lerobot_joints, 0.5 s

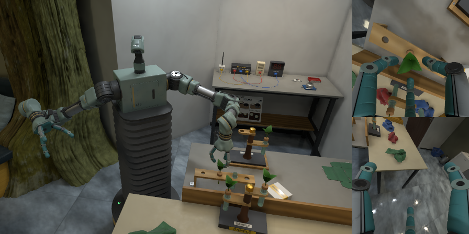R joints -38 46 83 122 -101 94 -141, 287 -506 354, 83 34 -45, 34 -94 -6, 142, tips 0 -82 147, 71 41 147, -71 41 147. L joints 75 40 -71 88 -144 123 118, 547 253 189, 0 0 -100, -42 91 0, 56, tips 0 36 146, 31 -18 147, -31 -18 146. Torso joints 452. Base. Camera 1378 -423 1058, -78 38 -50, 43 90 2
{"right_j1.pos": -38.2, "right_j2.pos": 46.0, "right_j3.pos": 82.7, "right_j4.pos": 122.5, "right_j5.pos": -100.7, "right_j6.pos": 94.3, "right_j7.pos": -140.8, "right_grip.pos": 100, "right_thumb_x.pos": 0.0, "right_thumb_y.pos": -81.8, "right_thumb_z.pos": 146.7, "right_index_x.pos": 70.7, "right_index_y.pos": 40.8, "right_index_z.pos": 146.7, "right_middle_x.pos": -70.7, "right_middle_y.pos": 40.8, "right_middle_z.pos": 146.7, "left_j1.pos": 75.2, "left_j2.pos": 40.1, "left_j3.pos": -71.0, "left_j4.pos": 88.4, "left_j5.pos": -144.3, "left_j6.pos": 122.6, "left_j7.pos": 118.0, "left_grip.pos": 39, "left_thumb_x.pos": 0.0, "left_thumb_y.pos": 35.8, "left_thumb_z.pos": 146.3, "left_index_x.pos": 31.0, "left_index_y.pos": -18.2, "left_index_z.pos": 146.7, "left_middle_x.pos": -31.1, "left_middle_y.pos": -18.1, "left_middle_z.pos": 146.3, "t1.pos": 452.0, "forward.pos": 0.0, "left.pos": 0.0, "turn_left.pos": 0.0}

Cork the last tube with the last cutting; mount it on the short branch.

{"right_j1.pos": -38.2, "right_j2.pos": 46.0, "right_j3.pos": 82.7, "right_j4.pos": 122.5, "right_j5.pos": -100.7, "right_j6.pos": 94.3, "right_j7.pos": -140.9, "right_grip.pos": 100, "right_thumb_x.pos": 0.0, "right_thumb_y.pos": -81.8, "right_thumb_z.pos": 146.7, "right_index_x.pos": 70.7, "right_index_y.pos": 40.8, "right_index_z.pos": 146.8, "right_middle_x.pos": -70.7, "right_middle_y.pos": 40.8, "right_middle_z.pos": 146.8, "left_j1.pos": 66.6, "left_j2.pos": 38.6, "left_j3.pos": -70.0, "left_j4.pos": 85.4, "left_j5.pos": -146.4, "left_j6.pos": 114.2, "left_j7.pos": 120.3, "left_grip.pos": 34, "left_thumb_x.pos": 0.0, "left_thumb_y.pos": 31.8, "left_thumb_z.pos": 146.3, "left_index_x.pos": 27.0, "left_index_y.pos": -15.7, "left_index_z.pos": 146.7, "left_middle_x.pos": -27.6, "left_middle_y.pos": -16.1, "left_middle_z.pos": 146.2, "t1.pos": 452.0, "forward.pos": 0.0, "left.pos": 0.0, "turn_left.pos": 0.0}
